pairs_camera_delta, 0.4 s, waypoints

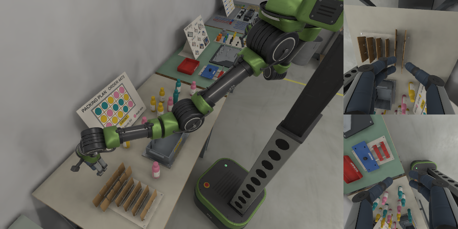R 527 -479 1433, -4 70 71, 73 51 -46, 34, tips 0 -26 145, 12 25 147, -12 25 147. L -313 228 850, 3 73 69, -89 -29 35, 18, tips 0 18 146, 12 -17 146, -12 -17 146. Base. Camera 1018, 4 -70 -71

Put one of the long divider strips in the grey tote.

R: position x=-5 y=+73 z=+75 grip=+1 thumb thumb_x=+0 thumb_y=+0 thumb_z=+0 index index_x=+0 index_y=+1 index_z=+0 middle middle_x=+0 middle_y=+1 middle_z=+0 | L: position x=-5 y=+73 z=+75 grip=+1 thumb thumb_x=+0 thumb_y=+0 thumb_z=+0 index index_x=+0 index_y=+0 index_z=+0 middle middle_x=+0 middle_y=+0 middle_z=+0 | base forward=+0 left=+0 turn_left=+0.0
